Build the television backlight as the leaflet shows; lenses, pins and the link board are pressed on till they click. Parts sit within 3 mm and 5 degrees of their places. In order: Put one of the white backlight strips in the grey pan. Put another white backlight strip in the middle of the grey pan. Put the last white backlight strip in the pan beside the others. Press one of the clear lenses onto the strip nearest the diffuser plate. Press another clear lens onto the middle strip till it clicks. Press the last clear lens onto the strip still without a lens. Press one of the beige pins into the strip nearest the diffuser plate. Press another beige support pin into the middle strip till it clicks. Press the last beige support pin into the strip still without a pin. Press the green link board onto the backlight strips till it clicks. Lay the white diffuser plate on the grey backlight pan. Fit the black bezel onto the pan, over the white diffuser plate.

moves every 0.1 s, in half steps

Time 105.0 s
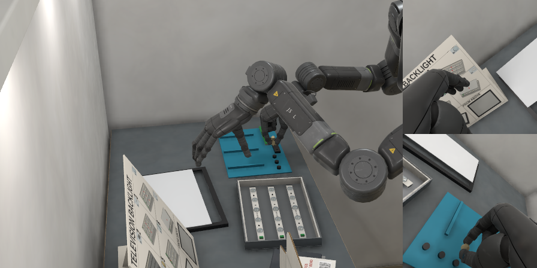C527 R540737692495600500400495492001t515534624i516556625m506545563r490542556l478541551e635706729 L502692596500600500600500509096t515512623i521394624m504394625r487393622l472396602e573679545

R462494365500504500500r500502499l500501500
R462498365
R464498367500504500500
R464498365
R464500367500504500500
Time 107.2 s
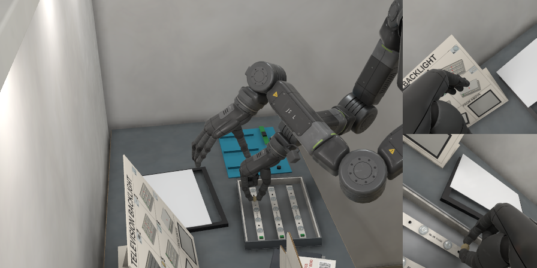C527 R523747633496600500400496498001t515535624i517556625m506545563r490543556l478542551e601715692 L502693596500600500600500509096t515512623i521394624m504394625r487393622l472396602e573679545

Rt505530486i506472485
R504500500i505471485m500500499r500500499
Rt503526489i505474487
Rt502518494i503481492l500500499
Rt502513496i502486495
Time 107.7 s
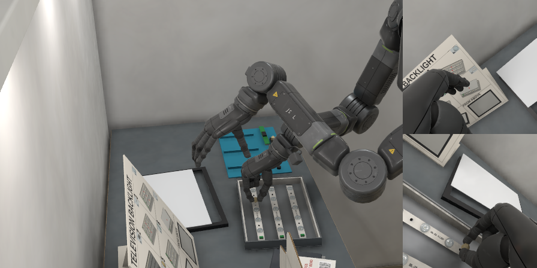C527 R523747633495600501400495498000t515535624i517556625m506545563r490543556l478542551e602716692 L502693596500600500600500509096t515512623i521394624m504394625r487393622l472396602e573679545

R502500500
R504504498500500504500l501500500
R504508498
hold
R502504502
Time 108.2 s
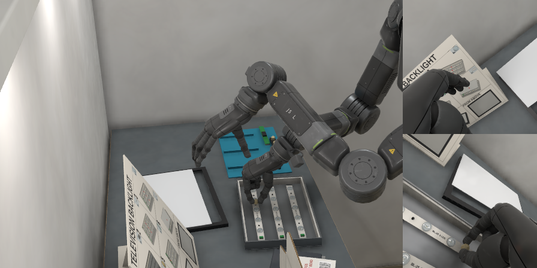C527 R523748633493600501400493498001t515535624i517556626m507545562r490543555l478542550e603716692 L502693596500600500600500509096t515512623i521394624m504394625r487393622l472396602e573679545

R500504502
R500506502
R502506502
R504508500t503517494i502483493
Rt504520492i503480491
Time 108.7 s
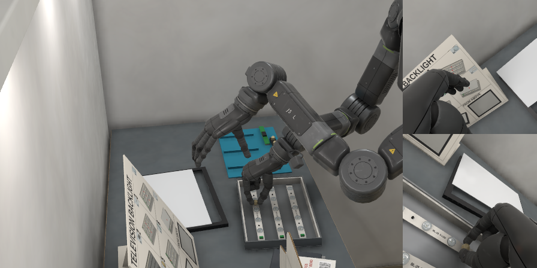C527 R523749633493600500400493498001t515535624i516556625m507545562r490543555l478542550e603716693 L502693596500600500600500509096t515512623i521394624m504394625r487393622l472396602e573679545

Rt504523491i504478490
Rt504526489i505475487
Rt504528488i506472486
Rt505529487i506471485
R504508502i506472485
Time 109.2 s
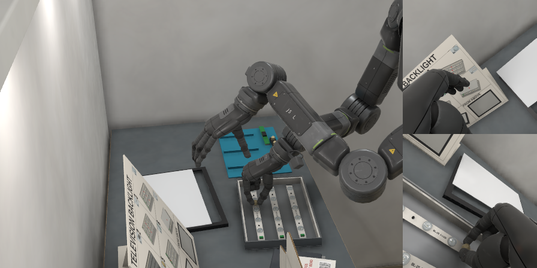C527 R523749633493600500400493498000t515535624i516555625m507545562r490543555l478542550e603716693 L502693596500600500600500509096t515512623i521394624m504394625r487393622l472396602e573679545

R506510504
R506514504
R506516504
hold
hold
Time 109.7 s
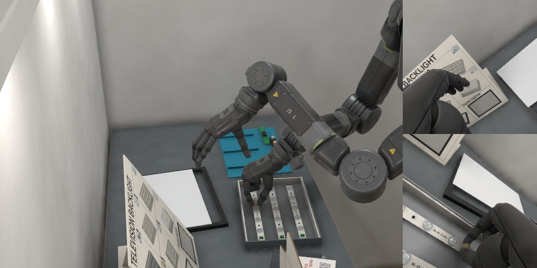C527 R523750633492600500400492498000t516536624i516556625m507545562r490543555l478542550e604716693 L502693596500600500600500509096t515512623i521394624m504394625r487393622l472396602e573679545

hold
R508516505
R510520505
R510522505
R510524505
R512524507t503527488
R512526507
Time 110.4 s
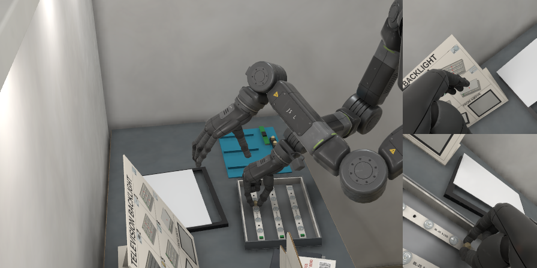C527 R524751633491600500400491498000t516537623i516556625m507545562r490543555l478542550e604716693 L502692596500600500600500509096t515512623i521394624m504394625r487393622l472396602e573679545

Rt503528487
hold
hold
R509528509
R509530509
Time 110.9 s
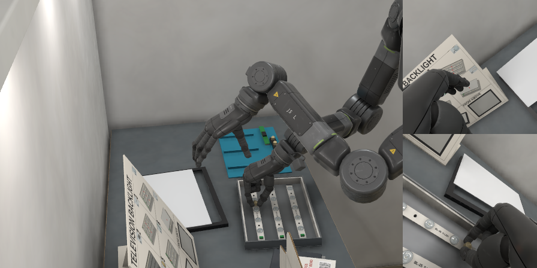C527 R524751633491600499400491497000t515538623i516557626m507545562r490543555l478542550e605716693 L502692596500600500600500509096t515512623i521394624m504394625r487393622l472396602e573679545

R511534511
R511536511
hold
hold
Rt504531484i507465480
Rt506540476i510457471
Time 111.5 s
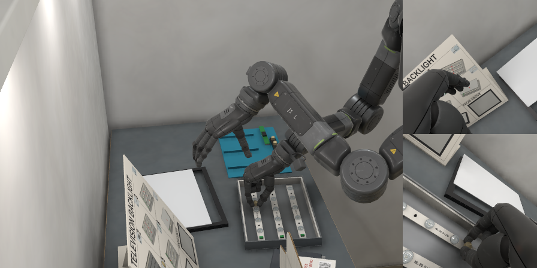C527 R524751633490600499401490498000t515538623i516557626m507545562r490543555l478542550e605716693 L503692596500600500600500509096t515512623i521394624m504394625r487393622l472396602e573679545

Rt506541475i510456469
R509538511
R509540511
R511540513
R511544513
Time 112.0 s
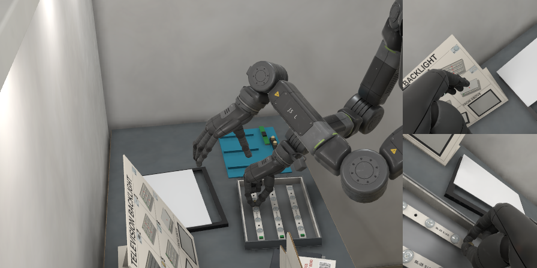C527 R524751633489599499401489498000t517544621i517556625m507545562r490543555l478542550e605717693 L503692596500600500600500509096t515512623i521394624m504394625r487393622l472396602e573679545

R511546513
hold
R511548513
hold
hold
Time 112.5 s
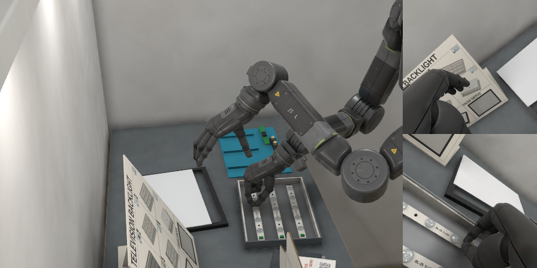C527 R524751633489599498401489498000t517544621i517556625m507545562r490543555l478542550e606717693 L503692596500600500600500509096t515512623i521394624m504394625r487393622l472396602e573679545

R509540511t504530482i508462476
R507534509t502523488i506468483
R507528509t502517492i505474488
R506520506t501514494i504477490
R506514504t501512495i504480492
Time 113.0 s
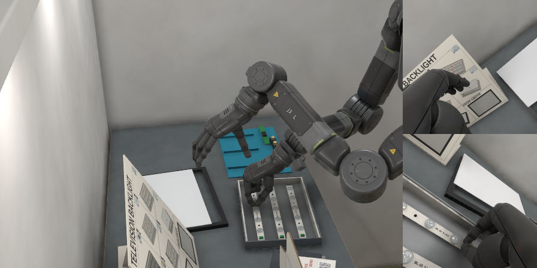C527 R524751633491600499400491498000t516543622i516555625m507545562r490543555l478542550e605717693 L502692596500600500600500509096t515512623i521394624m504394625r487393622l472396602e573679545

R504508502t500511496i503482493
R504502502t501510496i503484493
R504500500t500510496i503485494
R504498500t500509496
Ri503486494
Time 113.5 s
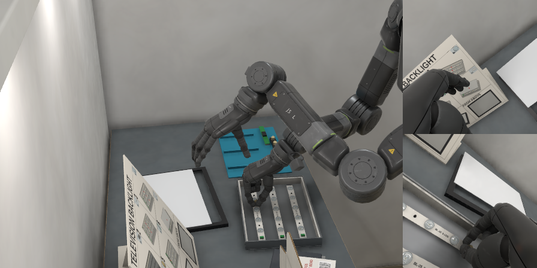C527 R524751633493600500400493498000t517541623i517554625m507545562r490543555l478542550e604716692 L502692596500600500600500509096t515512623i521394624m504394625r487393622l472396602e573679545

Rt499509497
R502500500i501487495
Rt499509497
R502498500
R502496502i502488495
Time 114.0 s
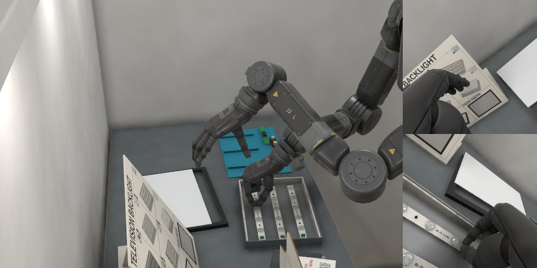C527 R524751633493600501400493498000t516540623i517554625m506545562r490543555l478542550e604716692 L502692596500600500600500509096t515512623i521394624m504394625r487393622l472396602e573679545

R502492502
R500486500
R500482500
R502480500
R502480500t500507497i501491496
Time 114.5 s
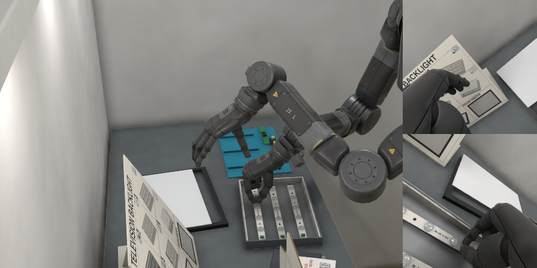C527 R524748633493600500400493498000t516540623i517553625m506545562r490543555l478542550e604716692 L502692596500600500600500509096t515512623i521394624m504394625r487393622l472396602e573679545

R502480500t499503499i500495498e490496505
R500482500t499501500i499497499m500500501r500500501l500499501
R502486500i500497499m500499502
R502490500t500502499r500499502l501499502
R502494500
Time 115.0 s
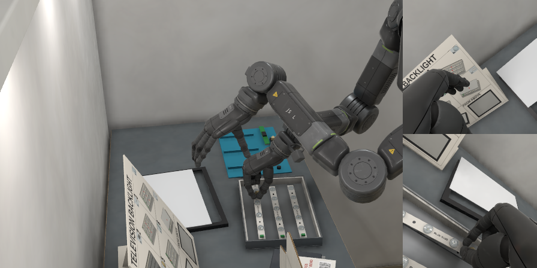C527 R524745633493600501400493498000t516539623i517553625m507544564r490542557l478541552e602716692 L502693596500600500600500509096t515512623i521394624m504394625r487393622l472396602e573679545

Rm500500501
hold
hold
R502500500
R502504500
R502510498
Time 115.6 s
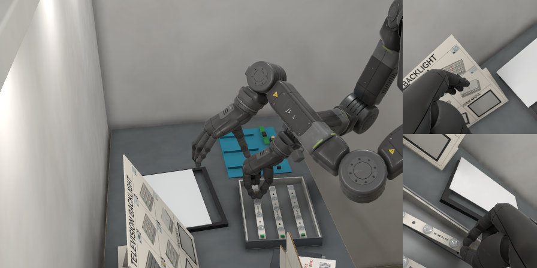C527 R524745633493600501400493498000t516538623i517553625m507544565r490542558l479541552e602716692 L502693596500600500600500509096t515512623i521394624m504394625r487393622l472396602e573679545

R500512498
R500512498
R502510498
R502508498
R502506498
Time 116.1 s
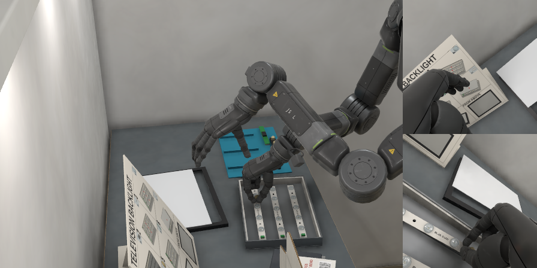C527 R524748633493600501400493498000t515538623i517553625m507544565r490542558l479541552e603716692 L502693596500600500600500509096t515512623i521394624m504394625r487393622l472396602e573679545

hold
R502500500
hold
hold
R502500502
R502502502
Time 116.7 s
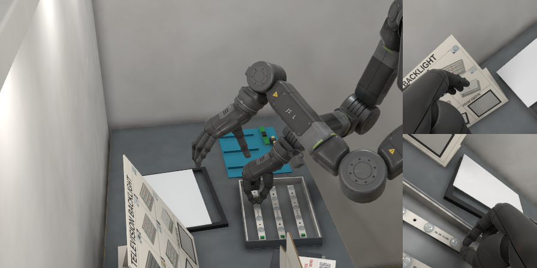C527 R524749633493600501400493498000t515538623i517553625m507544565r490542558l479541552e603716692 L502693596500600500600500509096t515512623i521394624m504394625r487393622l472396602e573679545

R504504502
R502504500
R502506500
hold
R502504500
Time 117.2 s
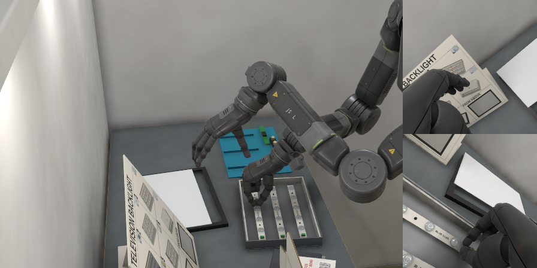C527 R524750633493600501400493498000t516539623i517552624m507544565r490542558l479541552e603716692 L502693596500600500600500509096t515512623i521394624m504394625r487393622l472396602e573679545

R502502500
R502502500t500503499i500497499
hold
Rm500500501r500500501
Rl500500501
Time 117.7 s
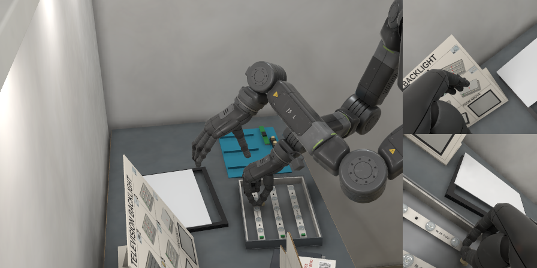C527 R524750633493600500400493498000t515539623i517551624m507544565r490542558l479541553e604716692 L502693596500600500600500509096t515512623i521394624m504394625r487393622l472396602e573679545

Rm500500502r500500501
Rr500499501l500500501
R502500500t500502500i500499500m500500502r500499502l501500501
R502494500t500497501i499505501m500499503r500499503l500500502
R502486500t500492501i499511501m500499504r500499505l500500503
R500478500t500491501i498512501m500499504r500499505l500499505
R502472500m500499503r500499503l501498503
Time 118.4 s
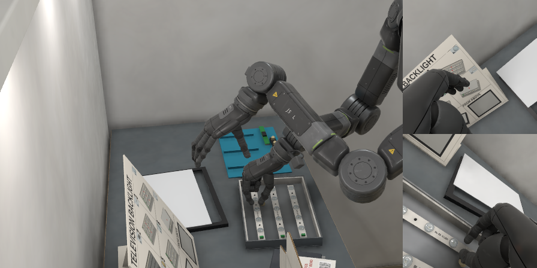C527 R524748633493600501400493498004t515533624i516561625m507543571r490540564l478540557e603716692 L502693596500600500600500509096t515512623i521394624m504394625r487393622l472396602e573679545

R502470500m500500502r500500502l501499502
R502472500i500501500m500501502
R502474500l500500501
R502480500
hold
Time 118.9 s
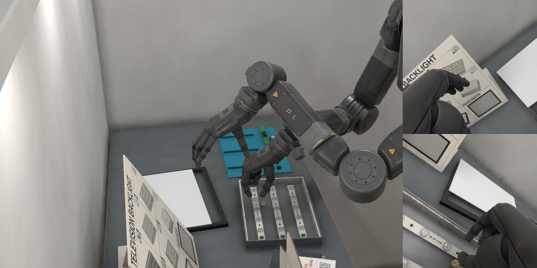C527 R524743633493600501400493498009t515530624i515564625m507544574r490540566l479539559e602716692 L502693596500600500600500509096t515512623i521394624m504394625r487393622l472396602e573679545

hold
hold
R506502502496506504500
R510504505489510507500
R514508507485514511500
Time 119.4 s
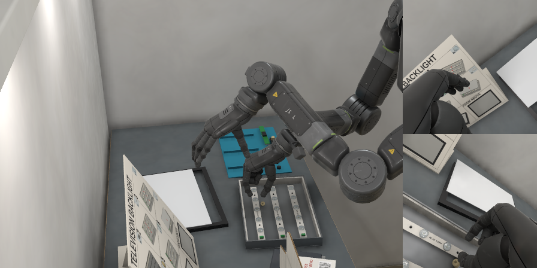C527 R525743633490599497401490502009t515530624i515564625m507544574r490540566l479539560e604716692 L502693596500600500600500509096t515512623i521394624m504394625r487393622l472396602e573679545

R514510507485514513500
R516510507485516513500
R514510507485516515500
R514510507485516515500
R514512505485514515500
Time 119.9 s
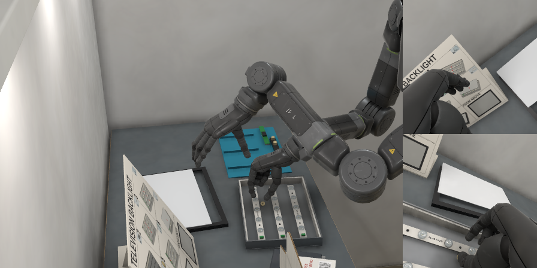C527 R527746634478597486403480517009t515530624i515564625m507544574r490540566l479539560e614719693 L502693596500600500600500509096t515512623i521394624m504394625r487393622l472396602e573679545

R514512505487512513500
R514516505489510511500
R510518503e520502505
R506518500498504504500e508500505
R500514500e500500502
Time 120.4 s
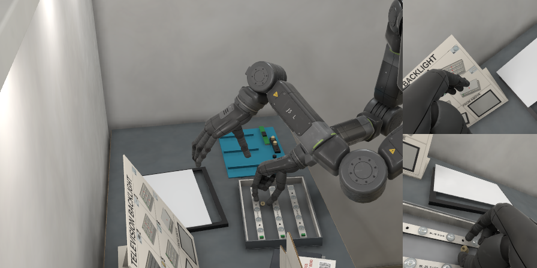C527 R529750635470594482406475524009t515530624i515564625m507544574r490540566l479539560e621720694 L502692596500600500600500509096t515512623i521394624m504394625r487393622l472396602e573679545

R500510500
hold
R502504500
hold
hold
R500500498510500495500t500501500i500497499
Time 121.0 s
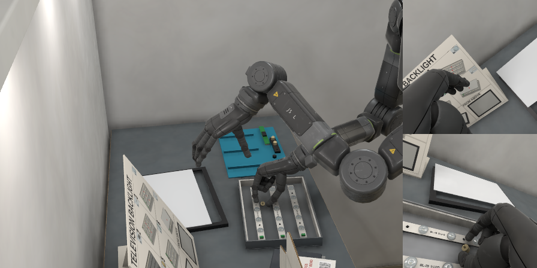C527 R529751635470594482406475524008t515530624i515564625m507544574r490540566l479539560e621720694 L502692596500600500600500509096t515512623i521394624m504394625r487393622l472396602e573679545

R498498496523502490500t501506499i501493498m500500498r500500498l500500498e465498483
R498496494531502488500i501493498m500500497r500500497l501500497e447494482
R498496496531502488500t500505499m500500497r500500497
R500498496525502490500t499496501i499505502m499500502r500500502l500500502
R500500496519502493500m499500502r500500502l500500502
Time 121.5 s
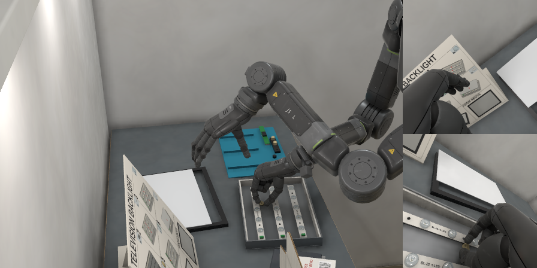C527 R528751634479598504405479521004t515534624i516561625m506544573r490540565l479539558e613719689 L502693596500600500600500509096t515512623i521394624m504394625r487393622l472396602e573679545

R502500498510500497500m500500502
Rm500500501l500500501
hold
Rt499497501
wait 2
R502500502498500500500t499504500i501494500
R502500502496502500500
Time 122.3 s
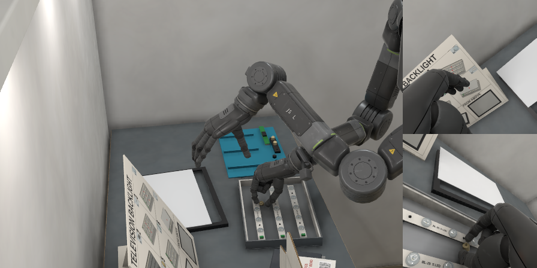C527 R528751634480598506404479520005t516533624i515562626m506544574r490540566l479539560e612719688 L502693596500600500600500509096t515512623i521394624m504394625r487393622l472396602e573679545

R502500504494502500500t500505500i501493500e495496514
R502502502492500499500t500504500i501492499e491496519
R502502502t500504500i501491499e491496517
Rt500502499i500494498
Rt500507498i501491497m500500498r500501499l500500498
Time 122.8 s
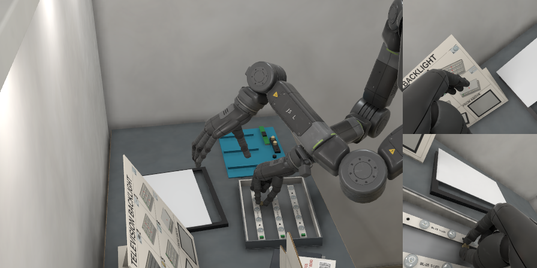C527 R528750634480598502404480521000t515537625i516557627m506544574r490540566l479539560e610719691 L502693596500600500600500509096t515512623i521394624m504394625r487393622l472396602e573679545

Rt501508497i502491496m500500497r500500497l501500497
Ri501494497m500500497
Ri501493497m500500497r500500497l501500497
Rm500500497r500500497
hold
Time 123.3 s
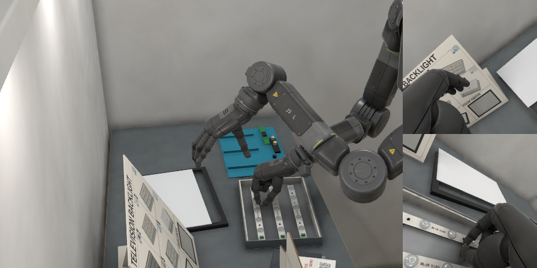C527 R528750634480598502404480521000t515538624i516557626m506544569r491540561l479539555e610719691 L502693596500600500600500509096t515512623i521394624m504394625r487393622l472396602e573679545

Rt501507498m500500497r499500497l500501498
hold
Rm500500497r500501498l500501498
R504500502
R504498502
R504494500m500500499r499501499l500501499
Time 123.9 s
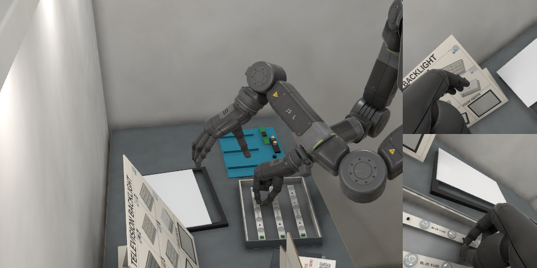C527 R529750635480598502404480521000t515537624i516556626m506544565r490541558l479540553e610719691 L502693596500600500600500509096t515512623i521394624m504394625r487393622l472396602e573679545

R504492500
R504490498
R504490498
R504492498t501506498i501493498r500501500
R504494500t501504498i501495498m500500501r500501501l500500501
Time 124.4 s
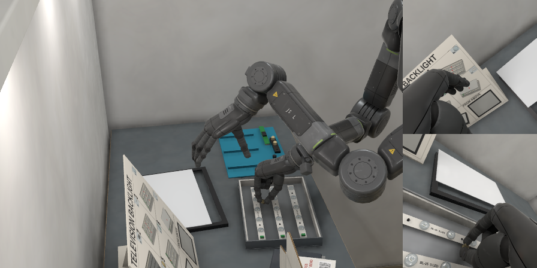C527 R529749634480598502404480521000t515537624i516556626m506544565r490542557l478541552e610719691 L502693596500600500600500509096t515512623i521394624m504394625r487393622l472396602e573679545

Rm500500502r500500502l500499502
hold
Rt500506499
hold
R502494500502492498500
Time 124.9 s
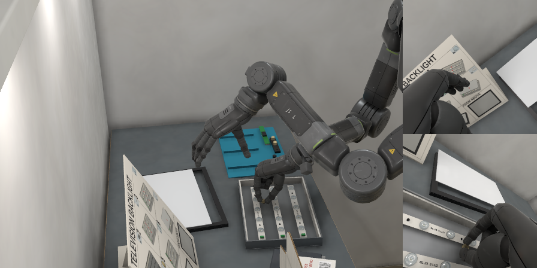C527 R529749634480598502404480521000t515536624i516556626m506544567r490542559l478540554e610719691 L502693596500600500600500509096t515512623i521394624m504394625r487393622l472396602e573679545

R502488500506484496500
R502482500508474497500
R502482500510468497500
R506488500510466497500
R510492499512464497500
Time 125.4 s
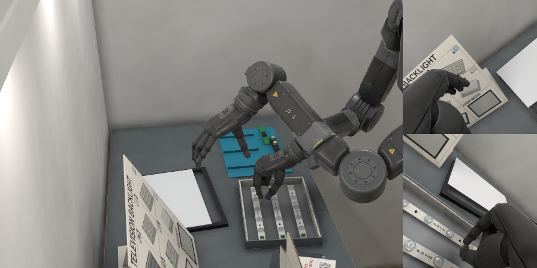C527 R530746634483598506402483497000t515537624i516556626m506544567r490542559l478540554e607717696 L502693596500600500600500509096t515512623i521394624m504394625r487393622l472396602e573679545

R514496499512464497500
R514498497512464497500
R514500499512464499500
R514500499512462499500e481480541
R514498499512462501500e479478541
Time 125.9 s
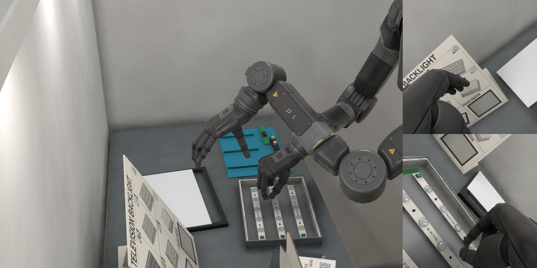C527 R533746634481598511407486465000t515537624i516556626m506544567r490542559l478540554e604713705 L502693596500600500600500509096t515512623i521394624m504394625r487393622l472396602e573679545

R514498499512462501500
R516498499512464503500
R516498499512464503500
R516498499512464505500
R514500499512462505500
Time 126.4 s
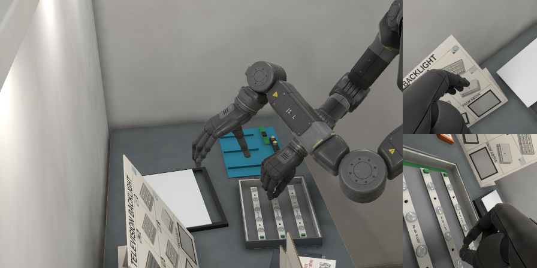C527 R536746634475596514423489437000t515537624i516556626m506544567r490542559l478540554e600708713 L502693596500600500600500509096t515512623i521394624m504394625r487393622l472396602e573679545

R514500499512462505500
R516500501512462505500
R516498499512462507500
R516498501509462509500
R516498501509462509500
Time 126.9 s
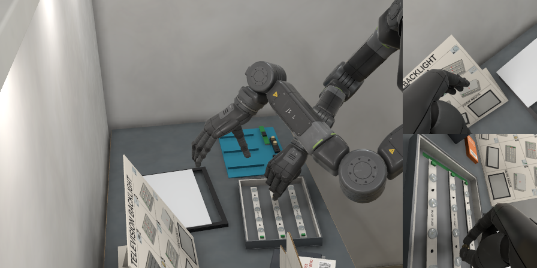C527 R538746634466593514445492417000t515537624i516556626m506544567r490542559l478540554e597702721 L502693596500600500600500509096t515512623i521394624m504394625r487393622l472396602e573679545

R516500501509464509500
R516500499509462509500
R516500499507462511500
R516498501507462511500
R516500501505464510500
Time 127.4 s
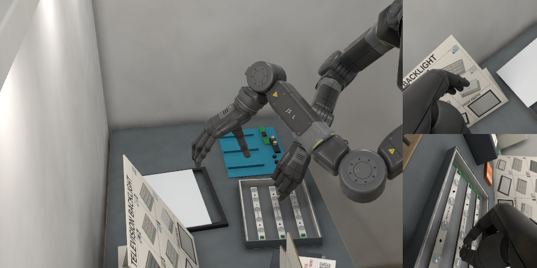C527 R541746634455589508474495404000t515537624i516556626m506544567r490542559l478540554e594696727 L502693596500600500600500509096t515512623i521394624m504394625r487393622l472396602e573679545

R514500503505462510500
R516500501505462512500
R516498501505462512500
R516500501503464512500
R512506503501468510500
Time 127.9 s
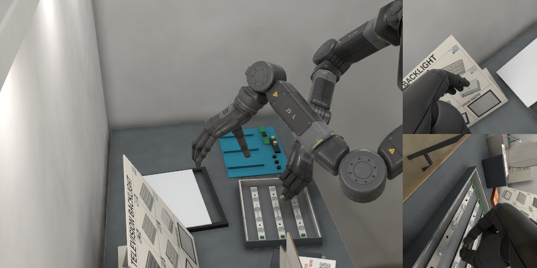C527 R545746634445583494508499400000t515537624i516556626m506544567r490542559l478540554e590688732 L502693596500600500600500509096t515512623i521394624m504394625r487393622l472396602e573679545

R510514503501474508500
R506516500
R504514498
hold
hold
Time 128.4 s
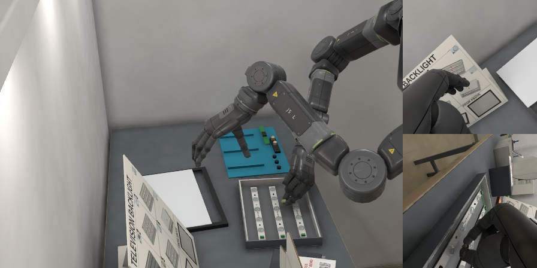C527 R545750634443582490517500401000t515537624i516556626m506544567r490542559l478540554e589686733 L502693596500600500600500509096t515512623i521394624m504394625r487393622l472396602e573679545

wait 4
R502498498
hold
Rt502506498m500500501r500500501l501500501
hold
hold
R502502498
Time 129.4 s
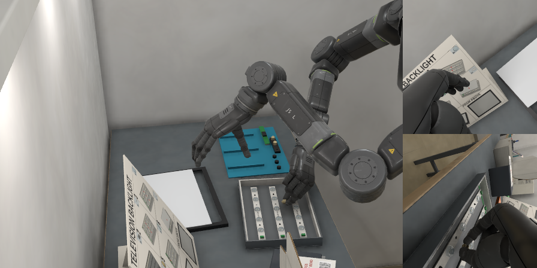C527 R545750634443582490517500401000t516537624i516556626m506544568r490542560l479540555e589686733 L502693596500600500600500509096t515512623i521394624m504394625r487393622l472396602e573679545

R502504498
R502506498
R500506498
R500506500
R502504500
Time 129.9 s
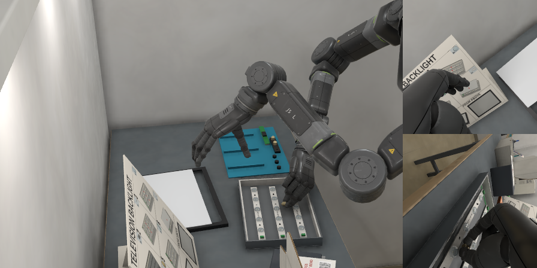C527 R545751634443582490517499401000t516537624i516556626m506544568r490542560l479540555e589687733 L502693596500600500600500509096t515512623i521394624m504394625r487393622l472396602e573679545

hold
hold
Rt500503499i500498499
Rt501500500i501500500
Rt500499500i500501500
Rt500498500i500502500
